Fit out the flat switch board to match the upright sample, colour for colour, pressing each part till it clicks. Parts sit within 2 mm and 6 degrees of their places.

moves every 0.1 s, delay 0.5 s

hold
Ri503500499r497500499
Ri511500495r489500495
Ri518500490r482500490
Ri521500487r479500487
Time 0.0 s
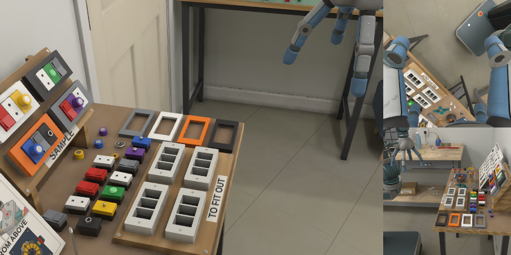C536 R561581402500600500489500401160t500407658i593500658m500593658r407500658e611540355

hold
Ri513500491r487500491
Ri508500494r492500494
Ri507500494r493500494
Ri504500496r496500496
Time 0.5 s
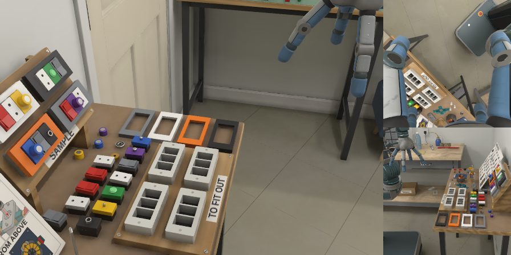C536 R561581402500600500489500401160t500407658i605500652m500593658r395500652e611540355

Ri503500497r497500497e503500503
Re507500508
Re510499511
Re511499512
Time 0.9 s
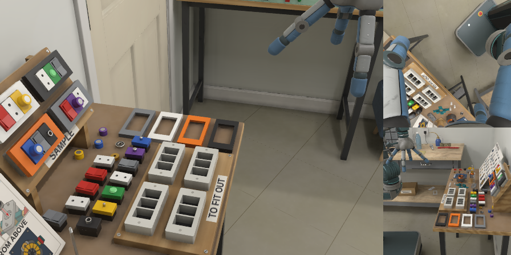C536 R561581402500600500489500401160t500407658i620500641m500593658r380500641e611540355

Re510499513
R498502496t500512500m500488500
R494505490
R488509479500499500500t500511500m500489500
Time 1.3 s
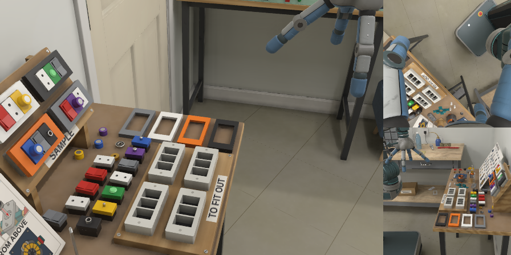C536 R561582402500600500488500401160t500407658i624500638m500593658r376500638e613540357

R483514468500497500500t500510499m500490499
R479518459500495500500t500511500m500490500
R478520455500494500500t500511500m500489500e503503498
R480520453499493500500t500512500m500489500e503503500
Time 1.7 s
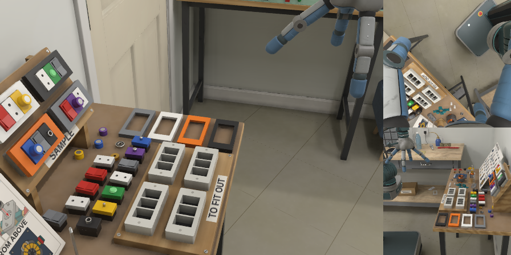C536 R561582401500600500488500401156t500413658i624500638m500588658r376500638e616539361

R483520453499493501500t500511500m500489500e501503502
R485520451499493501500t500511500m500489500e500503507
R487519450500493500500t500512500m500489500e498503508
R490519450500493500500t500512500m500489500e494502509
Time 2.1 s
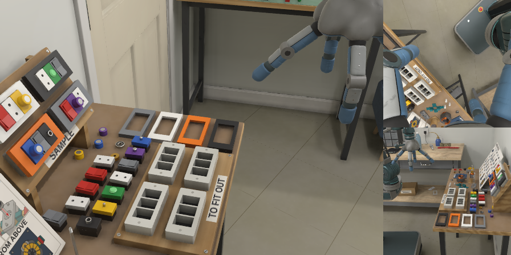C536 R553588387500600501493501400129t500427658i624500638m500575658r376500638e617540358

R492518449500493500500t500512500m500489500e492500510
R495517448500493500500t500512490m500488500e489499509
R497518449499493500500t500512480m500488492
R498517452499494501500t500513472m500487483
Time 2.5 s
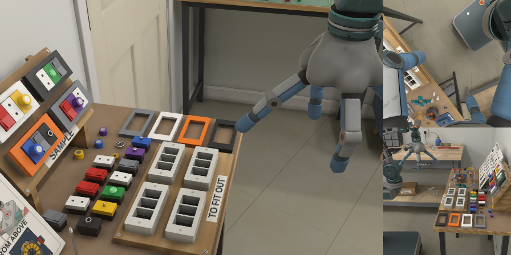C536 R546597367500600500503500400103t500440658i624500638m500562658r376500638e618542359

R499515457499495501500t500504488m500488475
R500512467499497500500t500504489m500492482
R500509477m500496488
R500505487t500501498m500499500
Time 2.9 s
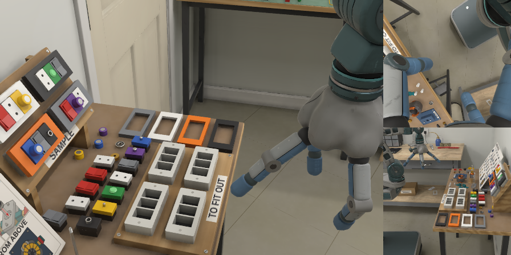C536 R543605345501600501513501401074t500456653i624500638m500550658r376500638e613542363

Rt500505497i498500502m500492496r502500502
Rt500502499i500500501m500498499r500500501
Rt500504496i497500503m500493495r503500503
Rt500498500i501500499m500502495r499500499
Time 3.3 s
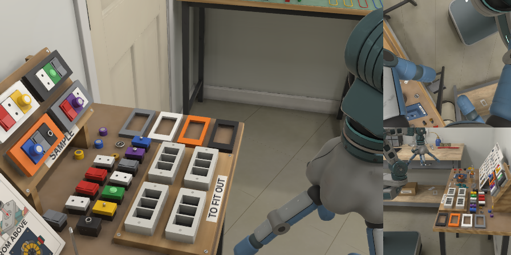C536 R543611329500600501519501402051t500465632i624500638m500536635r376500638e607542362

Ri497500503r503500503
Ri486500511m500504497r514500511
Ri485500511r515500511
Ri483500512r517500512
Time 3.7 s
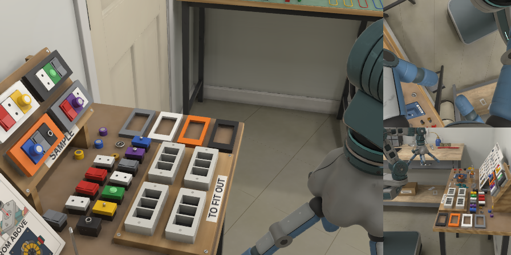C536 R543612327500600500519500402043t500469628i623500639m500531632r377500639e606541361

Ri482500511r518500511
Ri481500510r519500510
Ri481500509r519500509
Ri480500508r520500508
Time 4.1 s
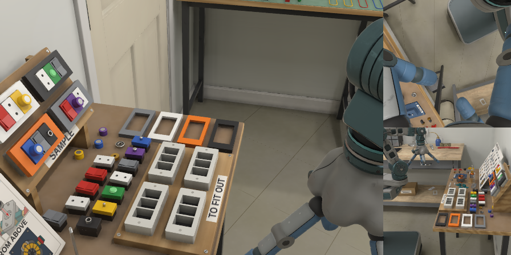C536 R543612327500600500519500402047t500467628i616500645m500533628r384500645e606541361

Ri480500506r520500506
Ri480500505r520500505
Ri485500503
Ri487500502r513500502
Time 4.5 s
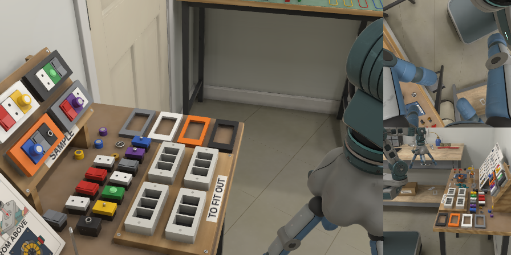C536 R543612327500600500519500402047t500467628i596500658m500534628r405500658e606541361

Ri490500501r510500501
Ri492500500r508500500
Ri493500500r507500500 B501500497
Ri494500499r506500499 B503500486
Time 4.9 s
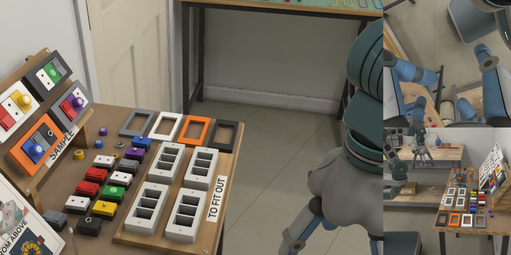C536 R543612327500600500519500402047t500467628i573500665m500534627r427500665e606541361

Ri494500499r506500499 B505500471
Ri494500499r506500499 B508500456
Ri493500499r507500499 B510499445
Ri493500499r507500499 B512499436
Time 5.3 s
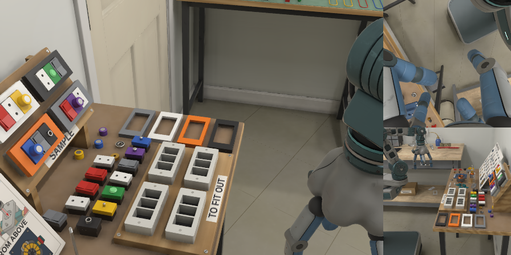C536 R543612327500600500519500402047t500467628i561500666m500534627r439500666e606541361

R500500501i493500498r507500498 B514499431
Ri494500498r506500498 B514499429
Ri494500498r506500498 B514499428
Ri494500498r507500498 B513499432
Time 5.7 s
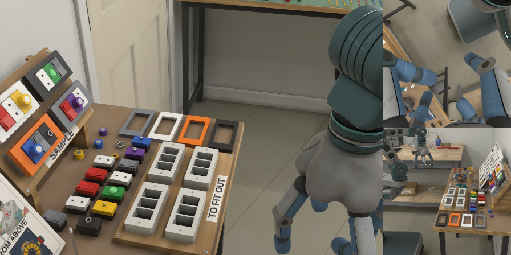C536 R540612337500600500509500400047t500467628i554500665m500534628r446500665e606541364

Ri494500498r507500498 B512499439
Ri494500497r506500497 B510499449
Ri494500497r506500497 B508500461
Ri494500497r505500497 B505500475
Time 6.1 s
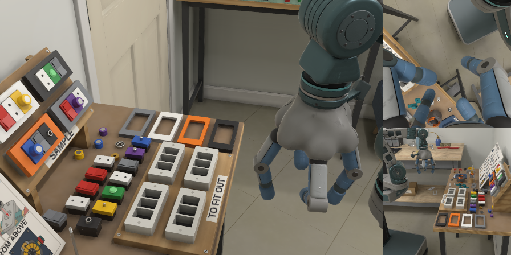C536 R538612359500600500488500401047t500467628i546500664m500534628r454500664e608541371

Ri495500497r505500497 B503500489
R500500498i496500498 B507500500
B518500506
B531500509
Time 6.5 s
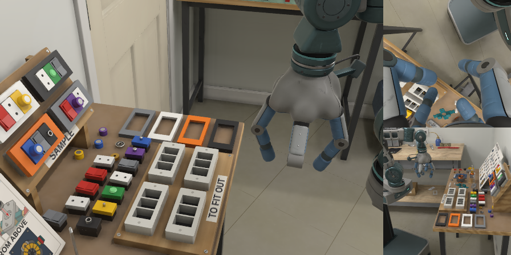C536 R539612377500600500471500404047t500467628i539500661m500534627r461500661e611541377

R498501502 B543500512
R499500501 B553501516
B559501517
B561501516
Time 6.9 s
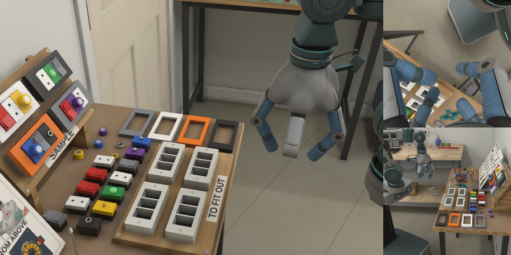C536 R539612381500600500468500405047t500467628i533500658m500534627r467500658e611541379

B560501515
B555501515
B548501512
B538500509
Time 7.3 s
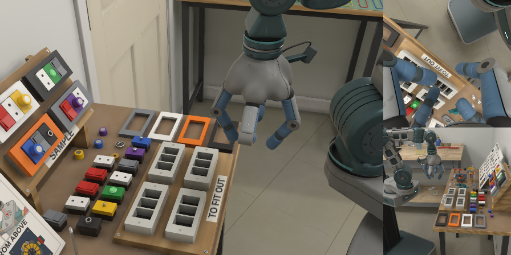C536 R520612389500600500472500404047t500467628i533500658m500534627r467500657e595541389

B525500506
B511500503
hold
hold
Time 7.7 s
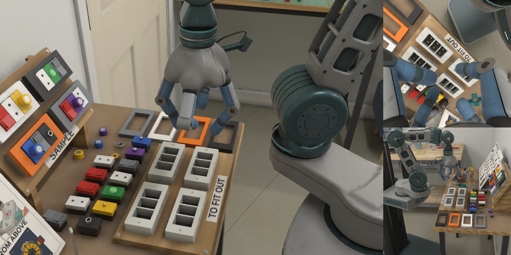C536 R497612399500600500476500403047t500467628i533500658m500534627r467500657e571541402

hold
hold
hold
R496505504
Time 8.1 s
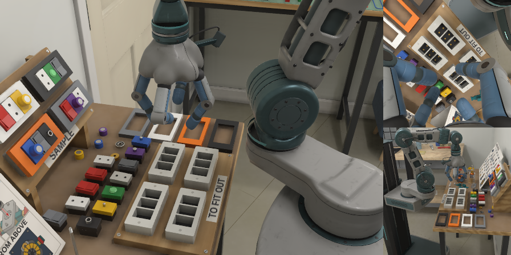C536 R489612402500600500478500403047t500467628i533500658m500534627r467500657e560541408

R491511509
R484520515500499500500
R479527520
R475532524500498500500
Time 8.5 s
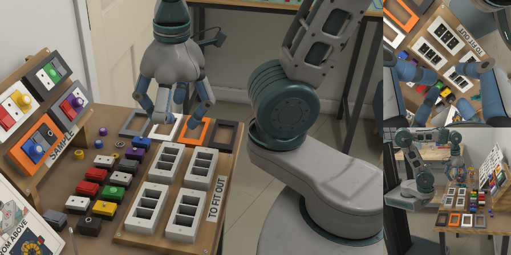C536 R489612402500600500478500403047t500467628i533500658m500534627r467500657e561541408

R474534526500498501500
R473534527
R474533526501498501500
R477529522
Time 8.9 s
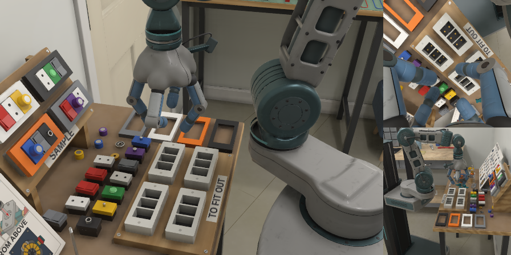C536 R484618407501600500478500402047t500467628i533500658m500534627r467500657e556540407

R480524518
R486517514
R491512509
R495506504
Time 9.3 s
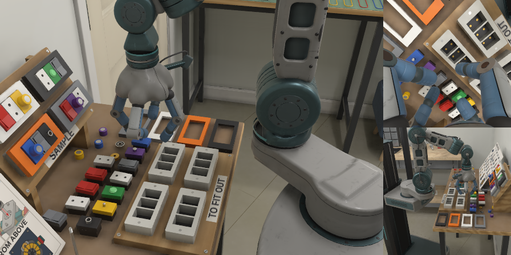C536 R474632417501600499480499402048t500467629i533500658m500534627r467500657e540537408

hold
R500500500500499501500
hold
hold
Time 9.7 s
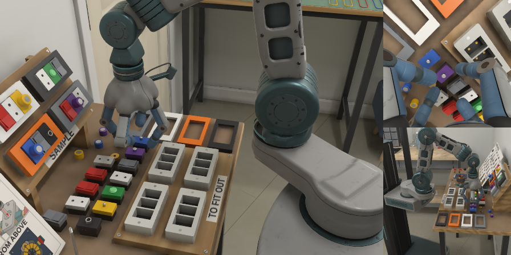C536 R466642424501600500482500402048t500467629i533500658m500534627r467500657e527539411

R499506500
R499512500
R500515500
R500514500
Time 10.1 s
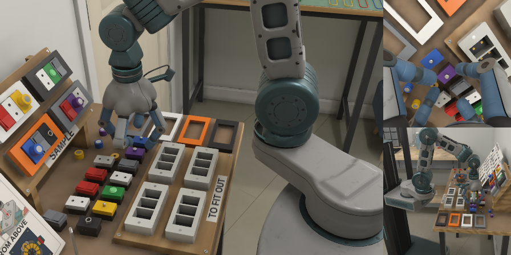C536 R465643425500600500483500402048t500467629i533500658m500534627r467500657e525539412

R500508500
R500503500
hold
hold
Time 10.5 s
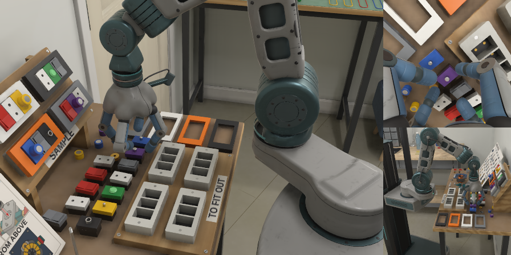C536 R465646425500600500483500402048t500467629i533500658m500534627r467500657e524540412

hold
Ri497500501r503500501
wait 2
Ri497500500r503500501
Ri497500500r503500500
Ri496500500r504500500
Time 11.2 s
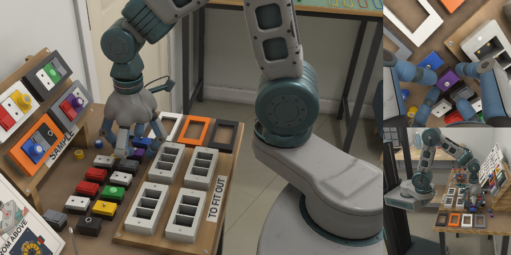C536 R465649425500600500483500402048t500467629i533500658m500534627r467500657e522540413

Ri496500500r504500499
Rr504500499
Ri495500499r505500499
Ri494500498
Ri493500498
Rr506500498
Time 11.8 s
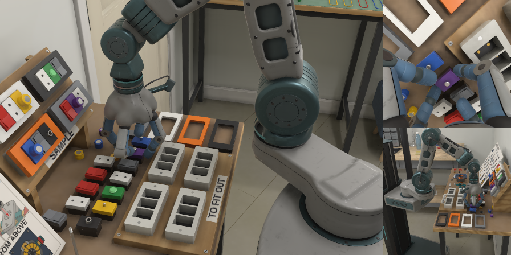C536 R465649425500600500483500402048t500467629i528500659m500534627r471500659e522540413

Rr507500498
R501496500
R503488500
R505482499
R507480498
R511480497
R515481496500501500500
R524483492500502500500
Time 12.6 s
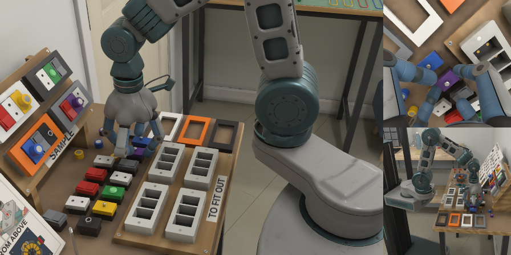C536 R466648425500600500483500402048t500467629i527500659m500534627r472500659e522540413

R536487486500502499500
R546491482500502499500
R549496481500502499500e554504500
R547500482499502499500e551505508
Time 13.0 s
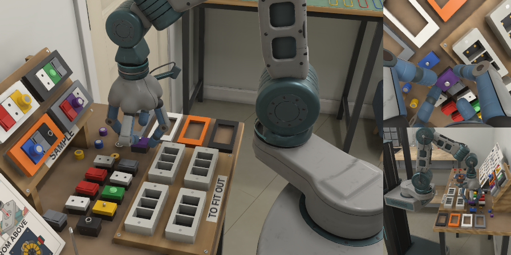C536 R469639424500600500482500402048t500467629i527500659m500534627r472500659e530538411

R542501484499502499500e544505512
R533501487e533504512
R521502491e521503509
R511502495e510501505
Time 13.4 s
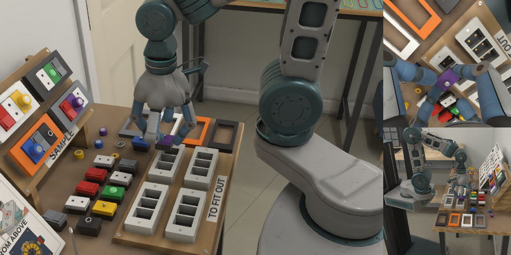C536 R485634418499600501479501402048t500467629i527500659m500534627r472500659e547538409

R505502498
hold
hold
hold
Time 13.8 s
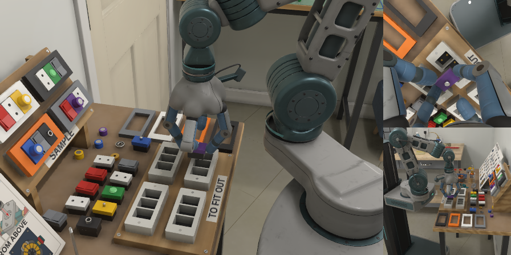C536 R501635412499600501477501403048t500467629i527500659m500534627r472500659e566540413

hold
hold
R500503499
R500507499499501501500
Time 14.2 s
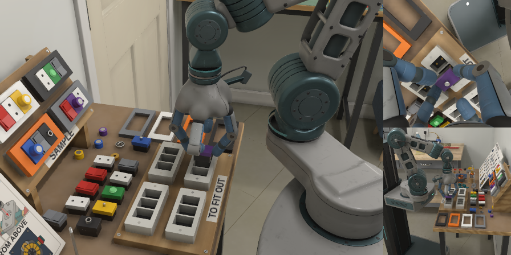C536 R503636411500600500477500403048t500467629i527500659m500534627r472500659e568540414

R500510500
R500510500
R500510500
R500510500
R501507500
hold
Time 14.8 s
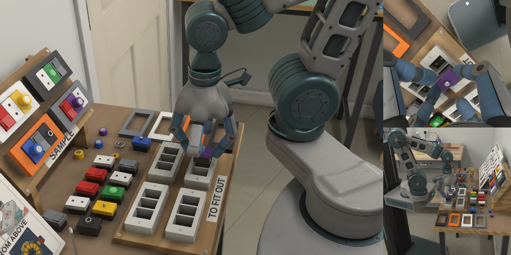C536 R503637411500600500477500403048t500467629i527500659m500534627r472500659e568540414

hold
R500501500
hold
Ri503500500r496500500
